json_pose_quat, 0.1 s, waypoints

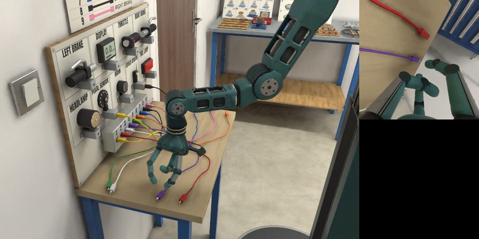R 461 270 868, 10 63 -77, 12 76 64, 34, tips 0 29 107, 20 12 152, -20 12 152. Base. Camera 196 970 1511, 25 -83 -50, -96 -29 0
{"arm": {"position": [0.461, 0.270, 0.868], "rotation": [0.028, 0.077, 0.937, 0.340], "gripper": 0.034, "thumb": [0.000, 0.029, 0.107], "index": [0.020, 0.012, 0.152], "middle": [-0.020, 0.012, 0.152]}, "base": [0.000, 0.000, 0.000]}

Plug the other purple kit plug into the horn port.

{"arm": {"position": [0.462, 0.269, 0.867], "rotation": [0.029, 0.076, 0.937, 0.339], "thumb": [0.000, 0.029, 0.106], "index": [0.020, 0.011, 0.152], "middle": [-0.021, 0.013, 0.152]}}
